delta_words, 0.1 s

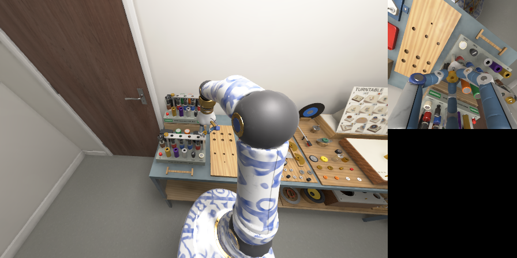R 59 525 453, 1 100 0, -100 1 4, 19, tips 0 -18 146, 15 8 146, -16 9 146. Base. Head 3 48. Camera 1613, 0 74 67, 100 0 0

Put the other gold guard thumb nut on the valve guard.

R left 2 down 3 near 2 tipaway 0 close 15t500508496i488494494m511494494 B500500500
